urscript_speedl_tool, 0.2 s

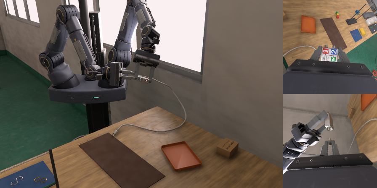R -39 408 1110, 94 -1 -33, -6 98 -20, 11. L 2 387 1022, -16 71 -69, -94 -32 -11, 54. Camera 632, -1 41 91, 100 2 0

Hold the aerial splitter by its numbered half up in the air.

speedl(in_tool([0.011, -0.003, 0.007, -0.01, -0.02, -0.01]), a=5) # right
rq_move(255) # right
speedl(in_tool([-0.029, 0.001, -0.013, 0.01, 0.03, -0.08]), a=5) # left
rq_move(152) # left
